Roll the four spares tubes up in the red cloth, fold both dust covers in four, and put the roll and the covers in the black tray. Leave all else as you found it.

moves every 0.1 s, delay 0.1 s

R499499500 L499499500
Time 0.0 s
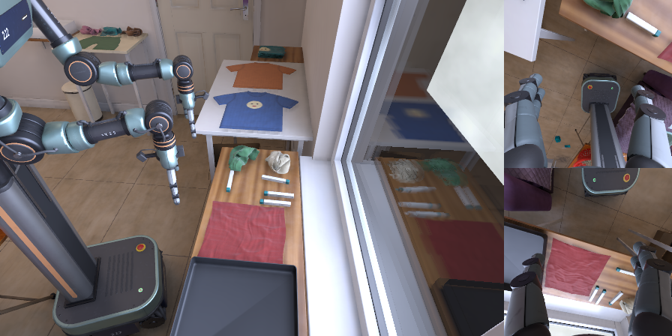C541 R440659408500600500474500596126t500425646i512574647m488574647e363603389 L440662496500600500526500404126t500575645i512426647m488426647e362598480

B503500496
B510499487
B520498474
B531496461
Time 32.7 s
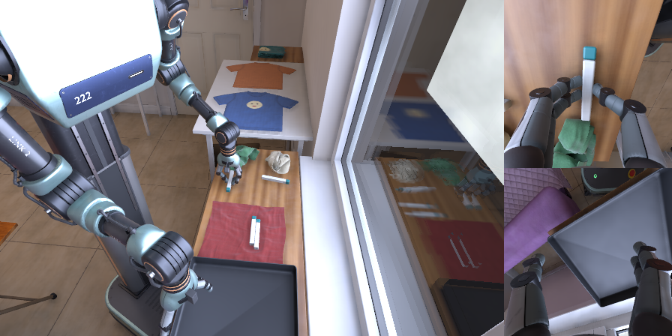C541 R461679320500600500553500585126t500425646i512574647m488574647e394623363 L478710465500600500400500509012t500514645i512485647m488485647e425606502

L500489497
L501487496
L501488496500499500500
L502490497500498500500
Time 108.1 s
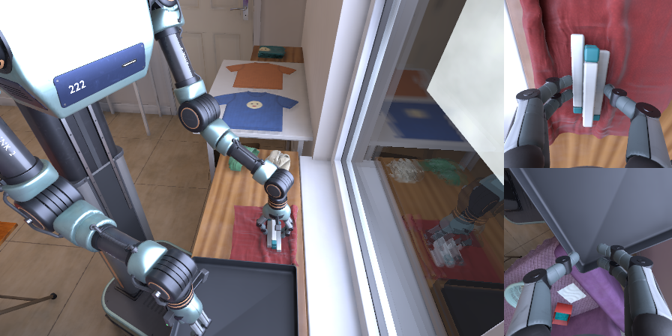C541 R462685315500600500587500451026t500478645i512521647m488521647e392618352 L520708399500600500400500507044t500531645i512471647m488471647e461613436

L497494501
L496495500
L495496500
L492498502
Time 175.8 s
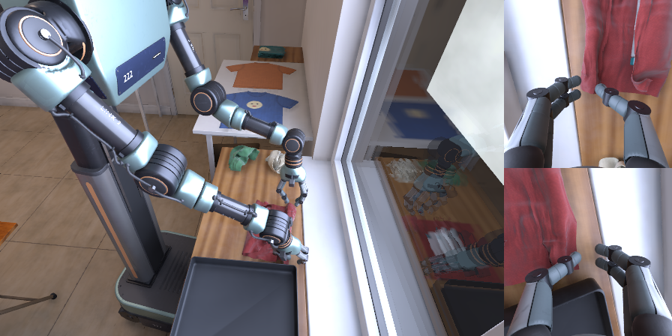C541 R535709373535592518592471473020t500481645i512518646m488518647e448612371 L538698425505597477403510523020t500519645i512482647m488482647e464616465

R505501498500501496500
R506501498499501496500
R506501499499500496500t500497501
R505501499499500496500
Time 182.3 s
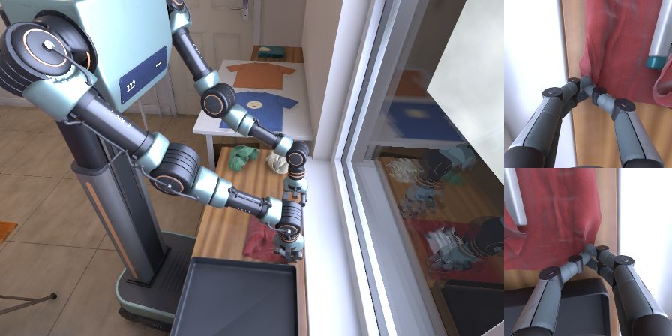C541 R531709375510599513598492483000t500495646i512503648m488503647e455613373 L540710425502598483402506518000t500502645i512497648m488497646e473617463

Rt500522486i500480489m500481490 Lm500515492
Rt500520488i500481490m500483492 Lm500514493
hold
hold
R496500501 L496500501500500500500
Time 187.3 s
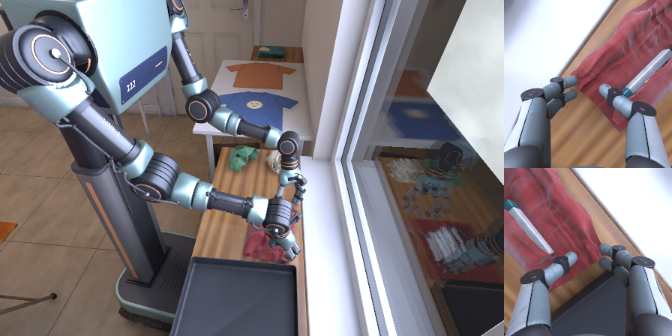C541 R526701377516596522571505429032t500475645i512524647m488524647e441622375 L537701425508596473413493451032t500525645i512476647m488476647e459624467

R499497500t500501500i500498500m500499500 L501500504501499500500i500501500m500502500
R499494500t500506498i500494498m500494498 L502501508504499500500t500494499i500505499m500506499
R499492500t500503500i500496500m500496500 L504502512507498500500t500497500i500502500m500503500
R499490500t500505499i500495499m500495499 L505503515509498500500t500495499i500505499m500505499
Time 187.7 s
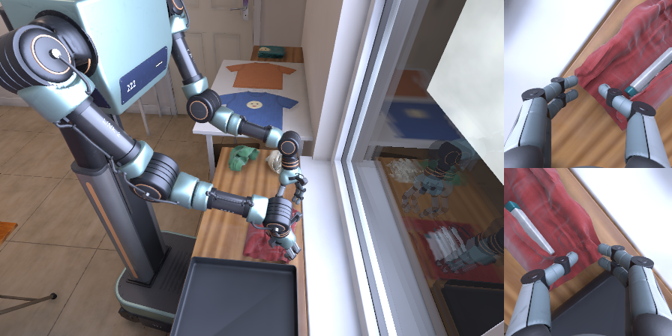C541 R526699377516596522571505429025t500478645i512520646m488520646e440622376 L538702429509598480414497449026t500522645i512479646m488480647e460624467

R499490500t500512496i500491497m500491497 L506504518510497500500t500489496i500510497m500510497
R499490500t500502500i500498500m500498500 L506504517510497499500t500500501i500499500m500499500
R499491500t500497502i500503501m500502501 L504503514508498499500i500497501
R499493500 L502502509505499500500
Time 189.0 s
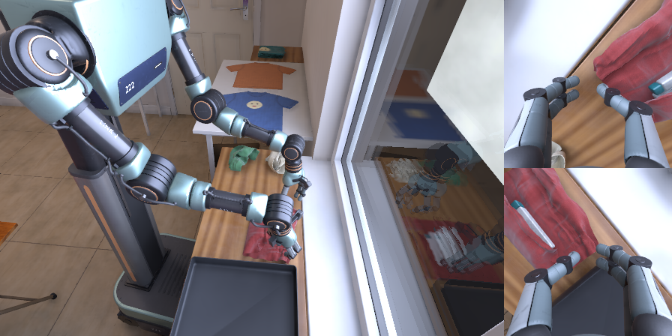C541 R525695370516596522571504429023t500479646i512520646m488519646e438623368 L541705429510599494416505445025t500522646i512480646m488479646e463622457

B504475499
hold
hold
hold
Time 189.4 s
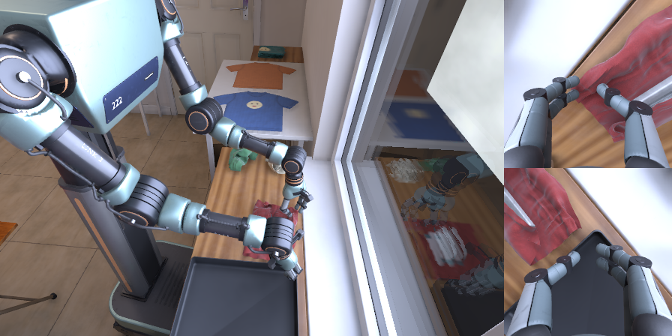C541 R524695360516596523571505429023t500479646i512520646m488519646e437623361 L540705420510599495416506446026t500522646i512480646m488479646e462622451

hold
hold
hold
hold
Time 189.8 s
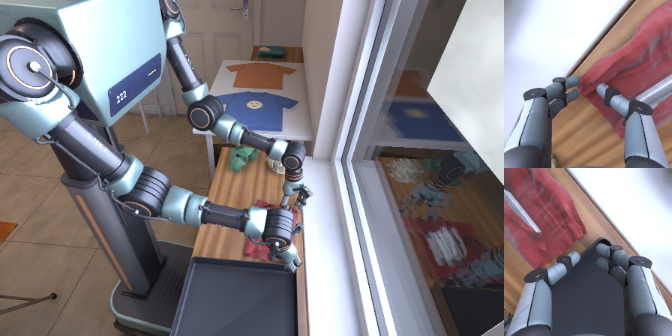C541 R524695362516596522571505429023t500479646i512520646m488519646e438623362 L540705422510599495416505445026t500522646i512480646m488479646e463622451

hold
hold
hold
R499499500 L499502499
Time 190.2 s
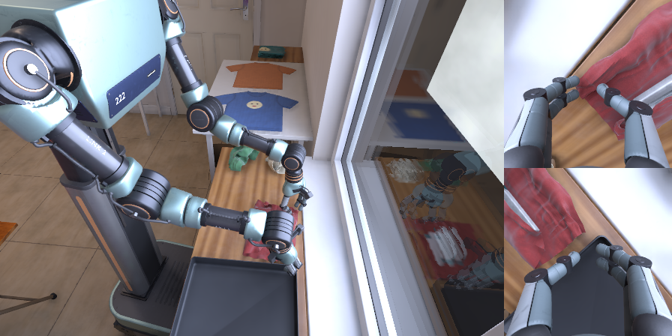C541 R524695362516596522571505429023t500479646i512520646m488519646e438623362 L540705422510599494416505445026t500522646i512480646m488479646e463622451

L498505497
L498507496
L498508498
L498507500
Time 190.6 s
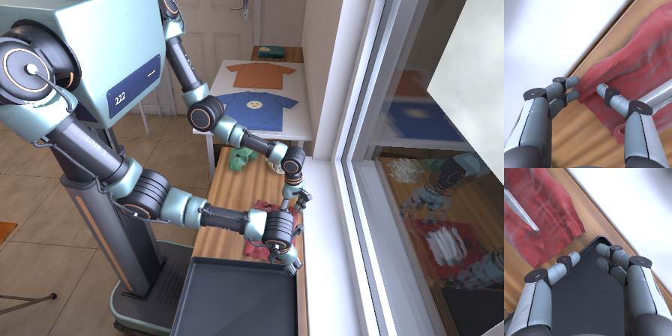C541 R524695362516596522571505429023t500479646i512520646m488519646e438623361 L540708420510599495416505445026t500522646i512480646m488479646e464622450

L499505500
L500503500
hold
hold
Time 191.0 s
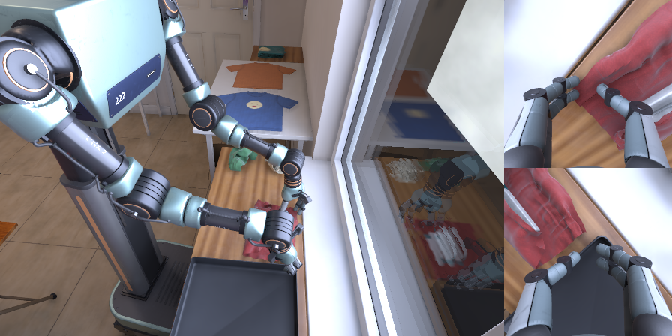C541 R524695362516596522571505429023t500479646i512520646m488519646e438623361 L540710420510599494416505445025t500522645i512480646m488479646e465621450

hold
L498502500t500496500i500504500m500504500
L497502499t500495500m500505500
L496501499i500505500
L496501499t500496500i500505500m500505500
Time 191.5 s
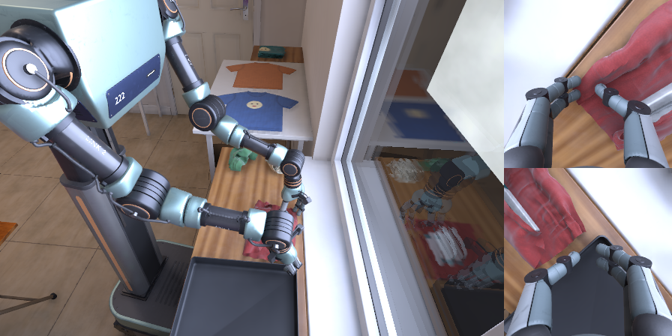C541 R524695362516596522571505429023t500479646i512520646m488519646e438623361 L539710420510599494416505445016t500517645i512484646m488484646e464621450

L496501499t500496500i500505500m500505500
L496501499t500496500i500505500m500505500
L496501499t500496501i500505500m500505500
L496501499t500496501i500505500m500505500
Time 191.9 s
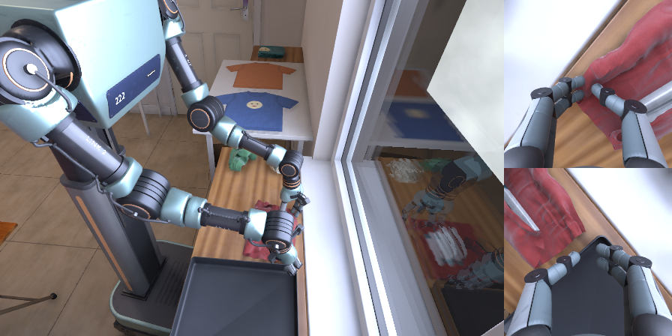C541 R524695362516596522571505429023t500479646i512520646m488519646e438623361 L538710419510599494416505446006t500512645i512489647m488489647e463622449

Lt500496500i500505500m500505500
Lt500496500i500505500m500505500
Lt500495500i500505500m500505500
L499501501499500500500i500505500m500505500
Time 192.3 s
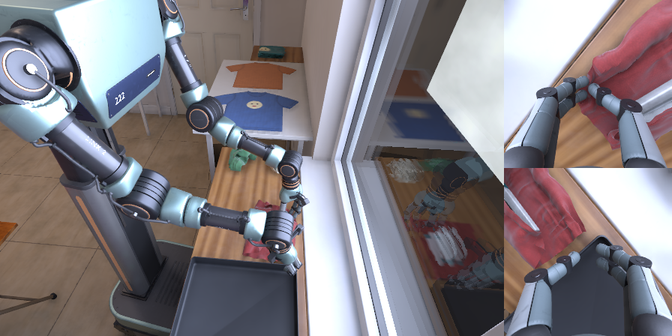C541 R524695362516596522571505429023t500479646i512520646m488519646e438623361 L538710419510599495416506446000t500508645i512494647m488493647e463622449

L498501501t500495500i500506500m500505500
Lt500499500m500506500
Lt500494497i500506497m500505498
Lt500484492i500512493m500512494
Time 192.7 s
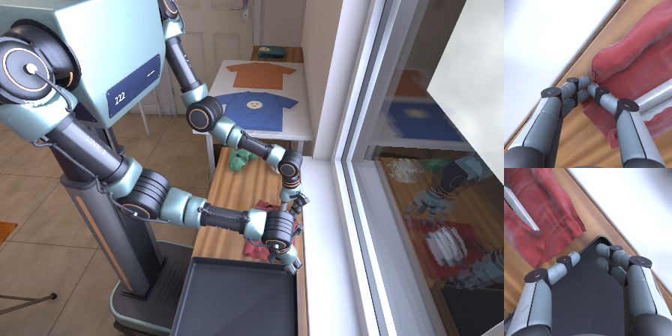C541 R524695362516596522571505429023t500479646i512520646m488519646e438623361 L538709419510599494416505445000t500508647i512496648m488495648e463622450

Lt500477488i500518491m500517491
Lt500476487i500518491m500518491
Li500518491
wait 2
R500499497 L498499501497500501500
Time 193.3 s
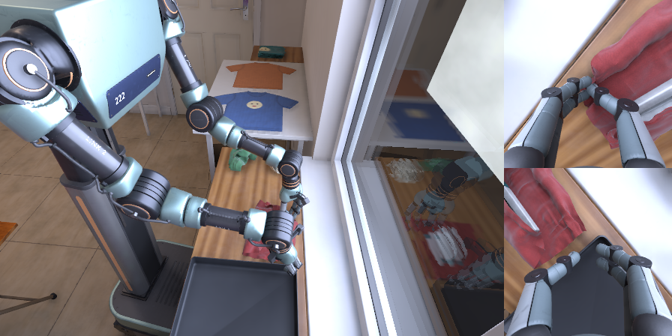C541 R524695362516596522571505429023t500479646i512520646m488519646e438623361 L538710419510599494416505446000t500507646i512497647m488496647e463622450

R500499493 L498496502493501502500
R500499489 L499493502489501502500
R500499488499500500500 L499492502486501502500
R501499487496501501500 L499494503485501502500t500483491i500513493m500513493
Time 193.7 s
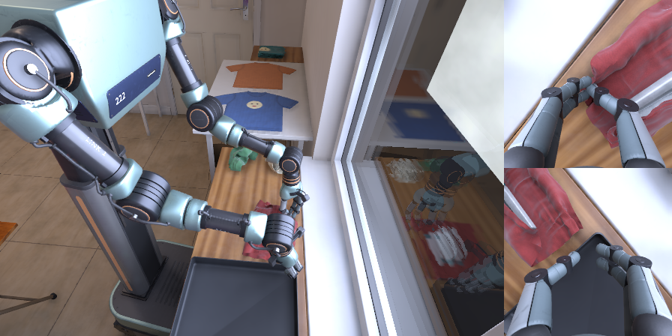C541 R524695358516596522571505429023t500479646i512520646m488519646e438623359 L537708419507598482416496446000t500506646i512498647m488496647e462624455

R501500488494501501500 L500496504485501501500t500489495i500508496m500509496
R501501489492502502500 L501497504484500500500
R500502490490502502500 L501498504484500500500
R500502492490502502500 L500499504487501500500
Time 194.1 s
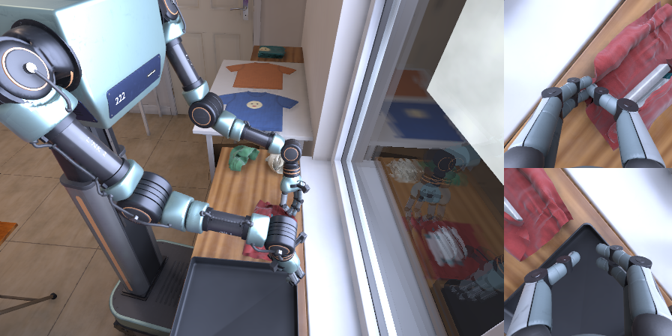C541 R525696353514598512569500428023t500479646i512520646m488519646e440622359 L538706420505591460416483449000t500506646i512498647m488495647e463625463

R500502495492502502500 L500499504490500499500
hold
R499499499 L499499500498500500500
hold
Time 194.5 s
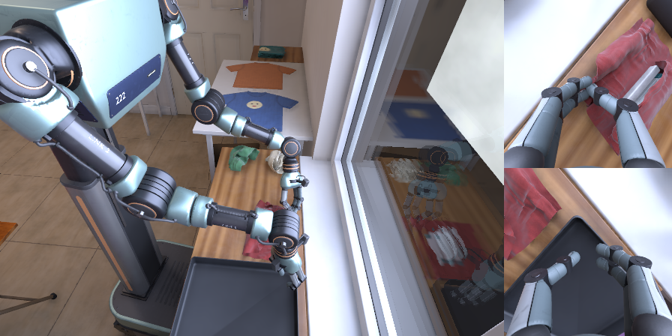C541 R525696351511599503568495426023t500479646i512520646m488519646e441621361 L538706421505586449415477452000t500506646i512498647m488495647e463625467

hold
hold
hold
hold
L498499498 B500501500
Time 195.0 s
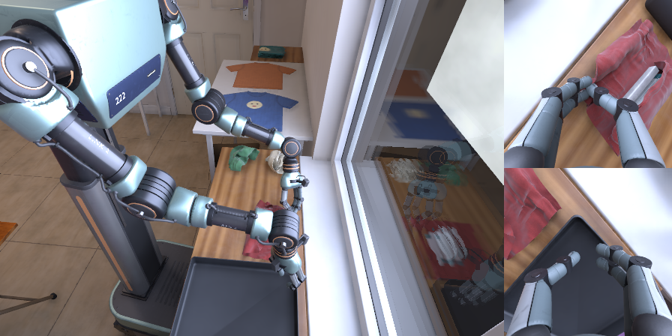C541 R525697351511599503568495426023t500479646i512520646m488519646e441621360 L538706421505586449415477452000t500506646i512498647m488495647e463625467

L498499496 B499504500
L499499494 B499506500
L499499493 B499508500
L499499491 B499509500
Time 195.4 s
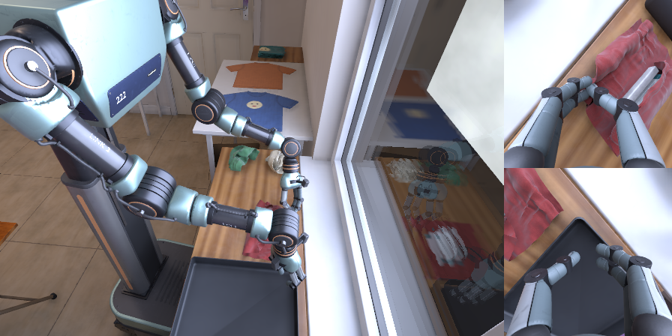C541 R525697353511599503568495426023t500479646i512520646m488519646e442621363 L538706420505586449415477452000t500506646i512498647m488495647e464624467

L499499489 B498511500
L498498488 B498512500
L497498486 B497513500
L498499486 B497514500
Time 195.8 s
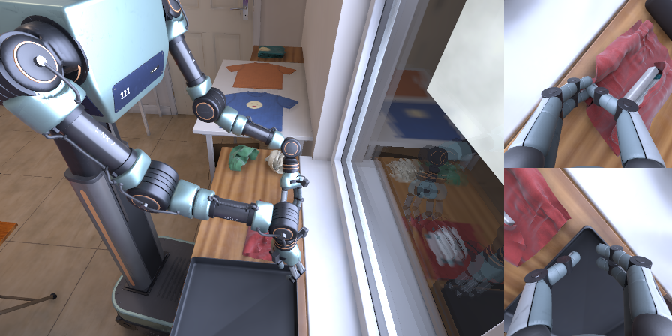C541 R526697358511599503568495426023t500479646i512520646m488519646e442621368 L538706420505586449415477452000t500506646i512498647m488495647e464624469

L498499486 B497515500
L498499485 B498515501
L499499484 B498515501
L499499483 B498516500
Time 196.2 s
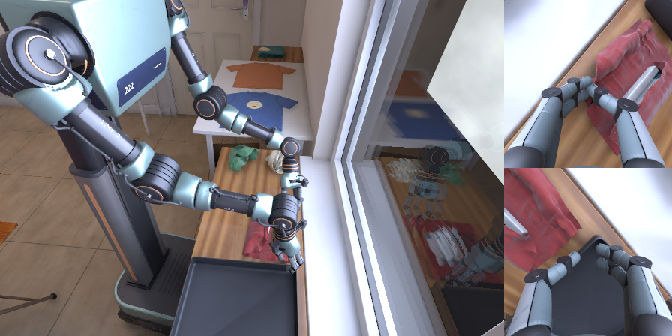C541 R526696365511599503568495427023t500479646i512520646m488519646e443621375 L538706421505586449415477452000t500506646i512498647m488495647e465623472

L498499484 B497516500
L497499486 B497516500
L497498485 B497515500
L498498486 B498513500
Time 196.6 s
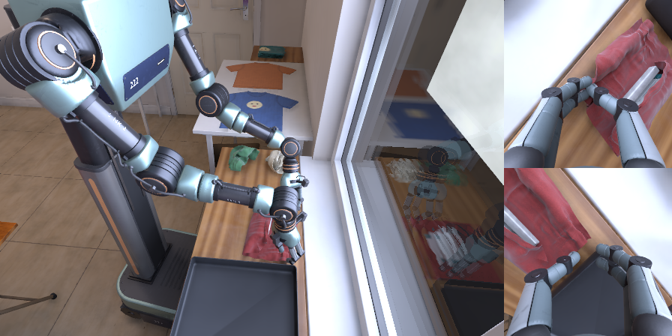C541 R527696372511599503568495427023t500479646i512520646m488519646e443621382 L538706421505586449415477452000t500506646i512498647m488495647e467622474

L499499488 B498512500
L499499488 B498511500
L498499490 B498510500
L498499493 B499508501
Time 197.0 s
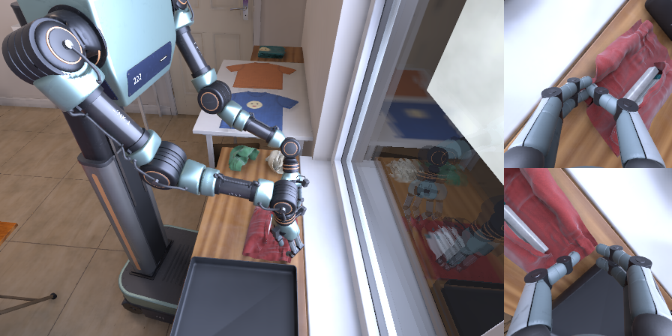C541 R527697377511599503568495427023t500479646i512520646m488519646e444621386 L538706420505586449415477452000t500506646i512498647m488495647e468621476

L498499494 B499507500
L499498495 B499505500
hold
hold
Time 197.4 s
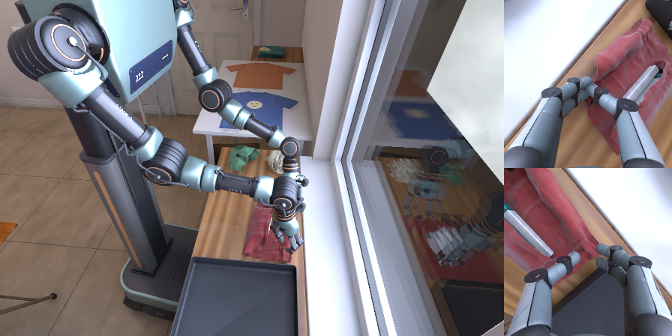C541 R528697379511599503568495427023t500479646i512520646m488519646e444621389 L538706421505586449415477452000t500506646i512498647m488495647e469620478

L499499499
hold
hold
hold
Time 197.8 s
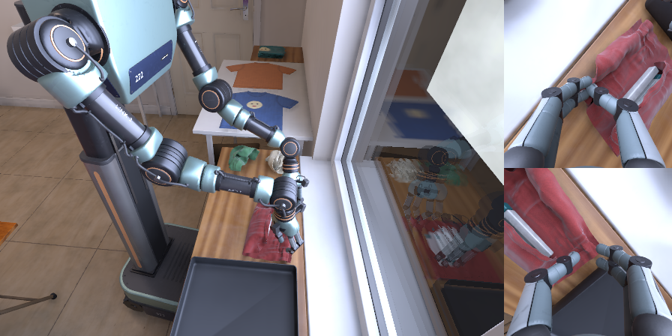C541 R528697379511599503568495427023t500479646i512520646m488519646e444621389 L538706420505586449415477452000t500506646i512498647m488495647e469620477

R499505500
R500512500
R501518500
R501521500
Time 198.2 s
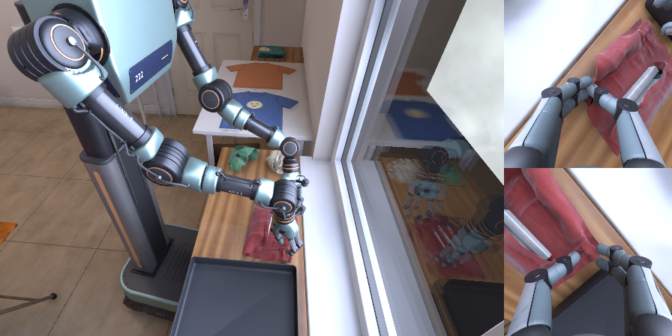C541 R528702379511599503568495427023t500479646i512520646m488519646e446620388 L538706421505586449415477452000t500506646i512498647m488495647e469620477

R501519500
R500514500
R499510500
R499507500
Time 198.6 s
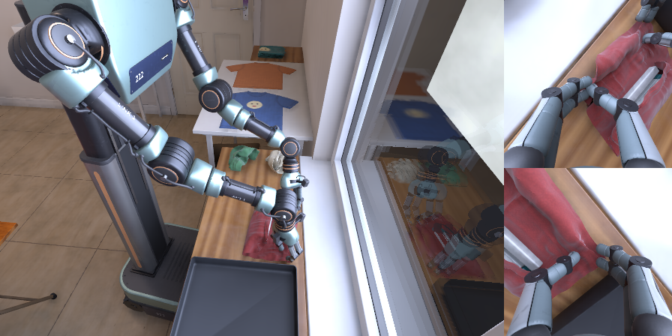C541 R528709379511599503568495427023t500479646i512520646m488519646e449618385 L538706421505586449415477452000t500506646i512498647m488495647e469620477

R499503501
hold
R498501501
Rt500499500
R499501500
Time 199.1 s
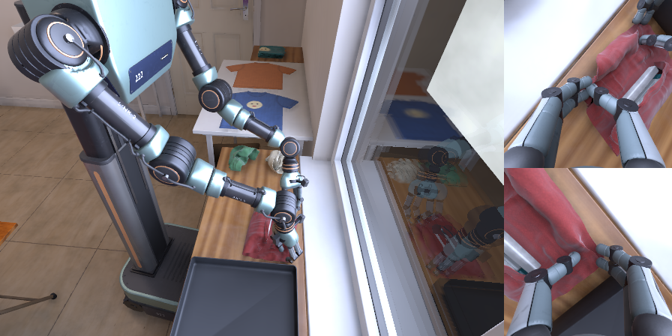C541 R529710379511599503568495427023t500480645i512520646m488519646e450617385 L538706421505586449415477452000t500506646i512498647m488495647e469620477

hold
hold
R497501501t500503500i500496500m500497500
R497501502t500504500m500496500
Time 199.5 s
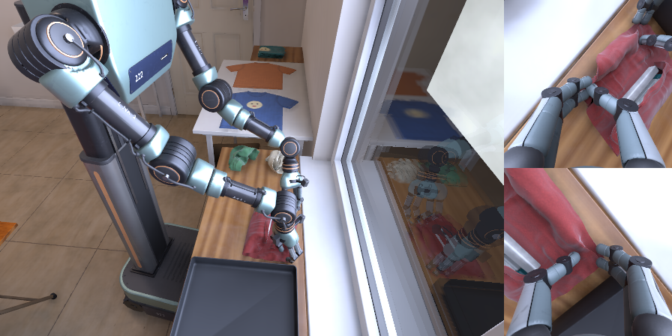C541 R529710379511599503568495427022t500480645i512519646m488519646e450617385 L538706421505586449415477452000t500506646i512498647m488495647e469620477

R496501503i500495500
R496501503t500504500i500495500m500496500
R496501503t500504500i500495500m500496500
R496501503i500495500
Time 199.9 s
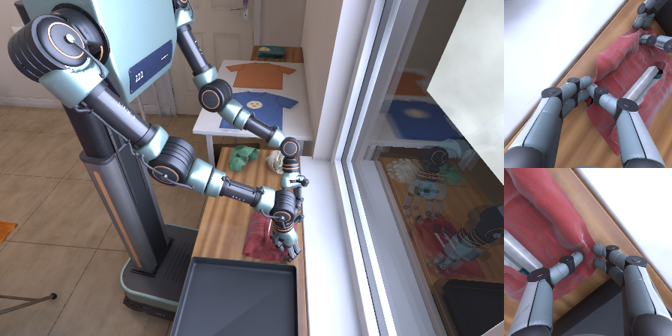C541 R528710380512599503568494427011t500485645i512513647m488514646e449618386 L538706421505586449415477452000t500506646i512498647m488495647e469620477

R496501503t500503501i500495500m500496501
R496501503t500503501i500495500
R496501502t500504501i500495500m500496501
Rt500505500i500495500m500495500
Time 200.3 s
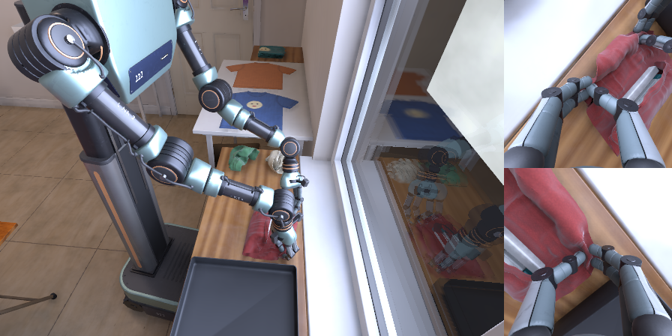C541 R527710380512599503568494427003t500489646i512507647m488510647e448618387 L538706421505586449415477452000t500506646i512498647m488495647e469620477

Rt500506500i500495500m500495500
Rt500506500i500495500m500495500
Rt500506500i500495500m500496501
Rt500506499m500495500
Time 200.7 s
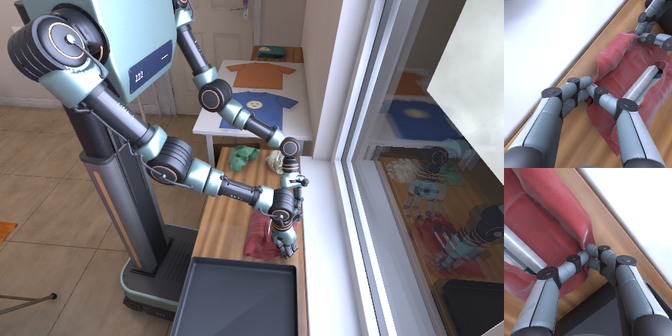C541 R527709381512599503568494427000t500493647i512505648m488506647e448618387 L538706421505586449415477452000t500506646i512498647m488495647e469620477

Rt500502499m500494500
Rt500508497i500493497m500495498
Rt500516492i500487494m500490495
Rt500524487i500482490m500485491
Rt500525486i500480489m500483491
hold
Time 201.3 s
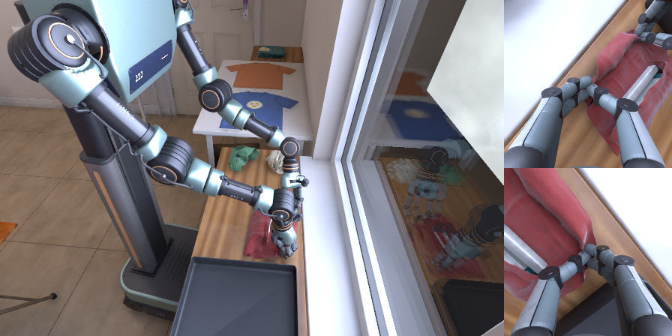C541 R527710381512599503568494427000t500494646i512503648m488504646e448618387 L538706421505586449415477452000t500506646i512498647m488495647e469620477

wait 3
R497499500501500500500 L499496501
R497496499503499499500 L498494502500501499500
R498491498505498499500 L497491502500503498500
R498487498506498498500 L495488503501504498500
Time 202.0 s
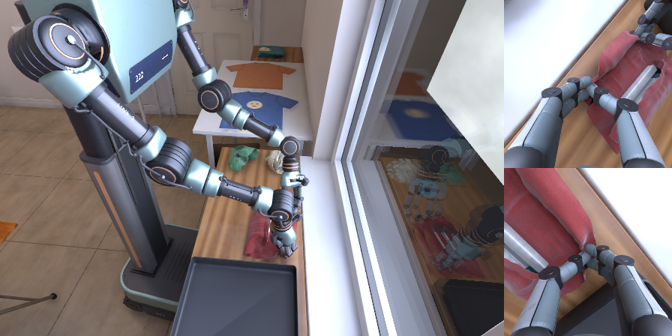C541 R527709380512599506568496427000t500494646i512503648m488504646e446620386 L538705421505586449415477453000t500506646i512498647m488495647e466621478

R497486497506497498500t500518490i500485492m500488494 L494488504501504497500
R496487497506495498500t500512494i500490495m500492497 L494489504500504497500
R495487497506494498500 L493489505499505497500
R493488497506494498500 L493489505499505497500
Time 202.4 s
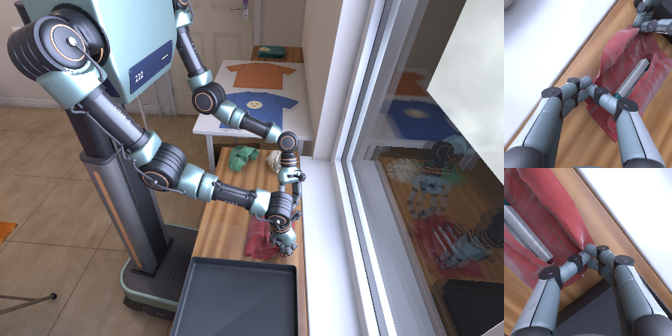C541 R526703379515597517573501432000t500494646i512503648m488504647e442622383 L535700423506586449411482459000t500506646i512498647m488495647e461624479

R492488497505492497500 L492489505499505496500
R491489497505492497500t500515493i500488494m500490496 L491490505499505496500
R492491497504493498500t500517492i500486494m500489495 L492492504499505496500t500488494i500509496m500511495
R494493497503494498500t500519490i500485492m500487494 L494494504499504497500t500486493i500510495m500512494
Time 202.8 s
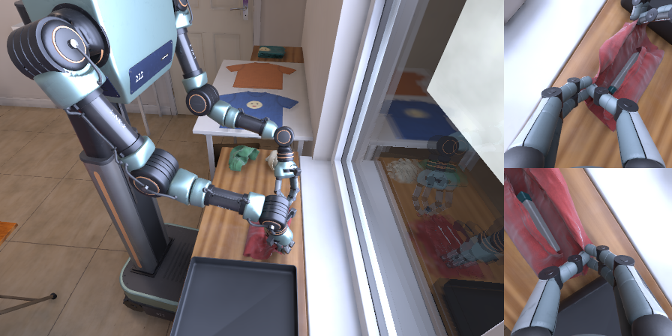C541 R523698379516595525580502440000t500494646i512503648m488504647e437624381 L532696424507585447407486466000t500506646i512498647m488495647e455626480

R496496497t500521488i500483491m500485492 L497497503t500483491i500512494m500514493
Rt500522487i500482490m500484492 Lt500482490i500513493m500515492
Rt500523486i500481489m500483491 Lt500480489i500515492m500517492
Lt500478487i500516491m500518491
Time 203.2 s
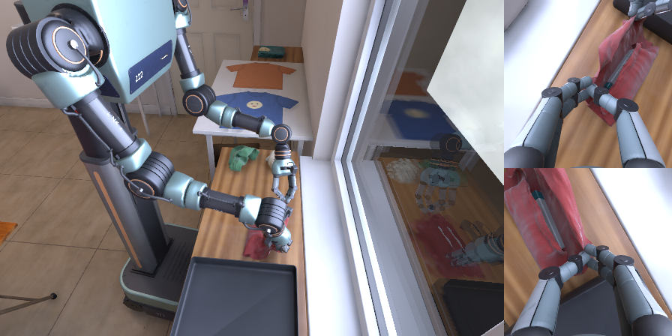C541 R522697379517594528582503443000t500494646i512503648m488504647e436625380 L531695425507584446406487468000t500506646i512498647m488496647e454626481

Ri500481490 L500499503
R499500500 L500499505 B500498500
R500500503 L500500507 B501496500
R500500505 L500500510 B501493500
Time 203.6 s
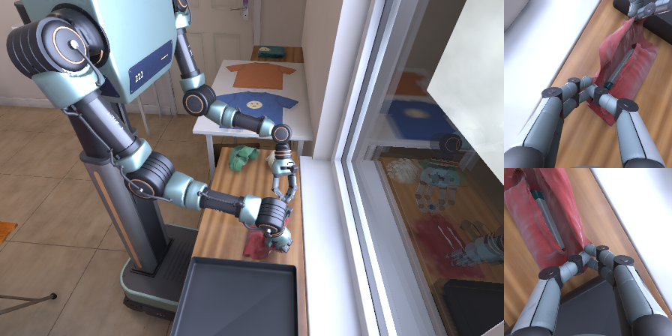C541 R522697379517595528582503443000t500494646i512503648m488504647e436625380 L531695425507584446406487468000t500506646i512498647m488497647e454626481

R500499507 L500499512 B502490500
R500499510 L501499514 B502488500
R500500511 L501499515 B502486500
R500500512 L501500516 B502486500
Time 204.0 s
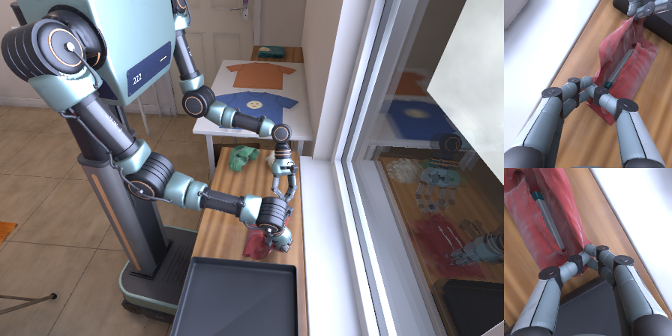C541 R522697379517594528582503443000t500494646i512503648m488504647e436625378 L531695425507584446406487468000t500506646i512498647m488497647e453627479

R499500513 L501500517 B502486500
R499499512 L501499517 B502487500
R500499511 L501499515 B502488500
R500499509 L501499513 B502489500
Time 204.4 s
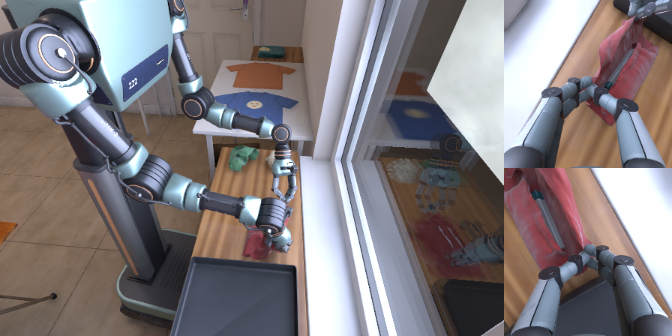C541 R522697379517594528582503443000t500494646i512503648m488504647e435624376 L531695425507584446406487468000t500506646i512498647m488497647e452628478

R500500506 L501500510 B501492500
R499500503 L500500507 B501495500
R499499502
L500499505
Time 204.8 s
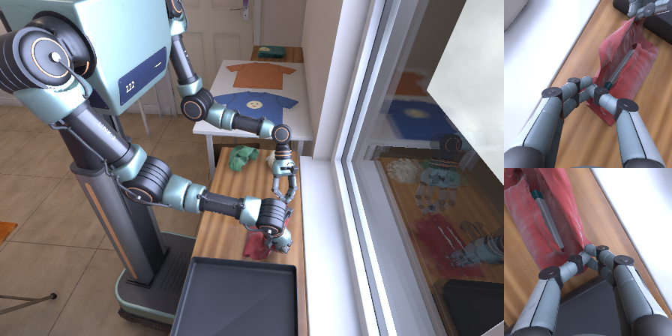C541 R522697378517594528582503443000t500494646i512503648m488504647e435624375 L531695424507584446406487468000t500506646i512498647m488497647e452628477

hold
hold
hold
hold
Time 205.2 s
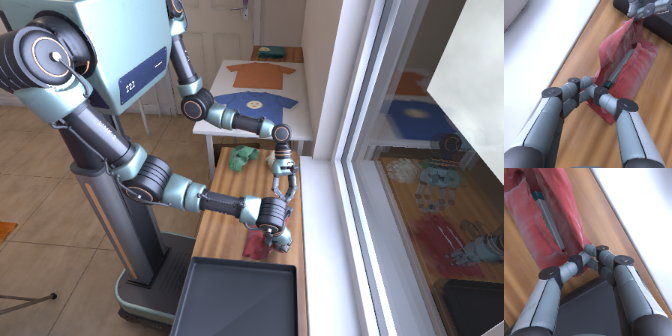C541 R522697379517595528582503443000t500494646i512503648m488504647e435624376 L531695425506584446406487468000t500506646i512498647m488497647e452628477

R496498500500497499500 L496498501502503498500
R493496500500493497500 L493496502503506495500
R490495499499490496500 L489495504505509492500
R487495498498487495500 L486495505507512490500
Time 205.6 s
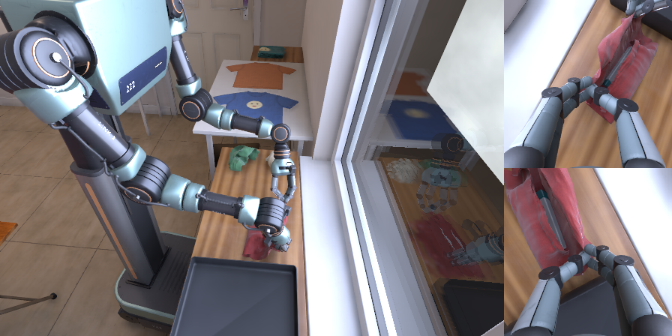C541 R520696379517594530586500449000t500494646i512503648m488504647e432625376 L530694425507585448404492474000t500506646i512498647m488497647e448629476

R486495498498485494500 L486496505507514490500i500516491
R486497498498484494500 L486497505506514490500
R486498498497484495500 L485499505504514490500m500510494
R485499498497484494500 L485500505504515490500
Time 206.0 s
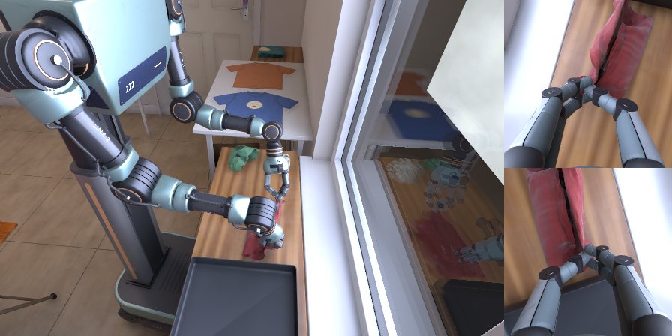C541 R514695380518593531596491472000t500495646i512503648m488504647e426627377 L522693427511588453401510496000t500503644i512498647m488503644e440630475

R484501498496484494500 L484501506504515490500t500481489
R483501497495484493500 L484501506503515490500
R483501497495483493500 L484503506503515490500
R483503497495483493500 L484504506503515490500
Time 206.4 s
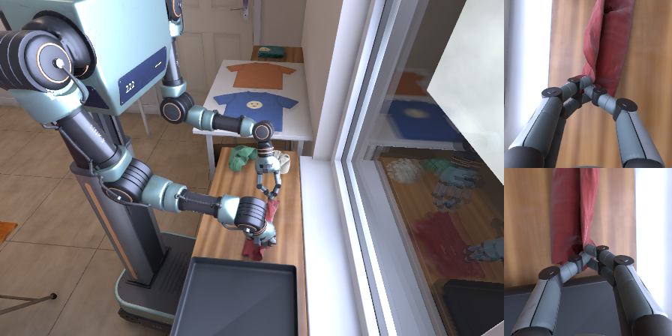C541 R508695380520593531598481493000t500495646i512503648m488504647e419629379 L517693428513587453404523516000t500503644i512498647m488503644e432630475

R484504497495483492500 L484504506503515490500
R484504497495483492500 L485505506503515490500
R483506497495483493500 L485507506503514491500i500518490
R483508497495483493500 L485509506503514490500
